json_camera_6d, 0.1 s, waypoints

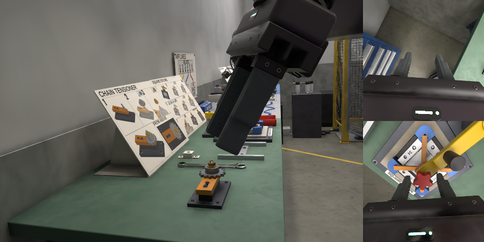R 263 -59 1263, 8 98 19, -57 -11 81, 52. L 42 10 287, -43 89 14, -7 -18 98, 48. Base. Camera 319, -8 -98 -18
{"right": {"position": [0.263, -0.059, 1.263], "rotation": [-0.817, 0.169, -0.552, -0.572, -0.110, 0.813], "gripper": 0.052}, "left": {"position": [0.042, 0.010, 0.287], "rotation": [-0.902, -0.409, -0.136, -0.066, -0.180, 0.981], "gripper": 0.048}, "base": [0.000, 0.000, 0.000]}

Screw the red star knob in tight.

{"right": {"position": [0.263, -0.059, 1.263], "rotation": [-0.747, 0.180, -0.640, -0.660, -0.090, 0.746], "gripper": 0.030}, "left": {"position": [0.041, 0.011, 0.286], "rotation": [-0.902, -0.409, -0.136, -0.066, -0.181, 0.981], "gripper": 0.048}, "base": [0.000, 0.000, 0.001]}
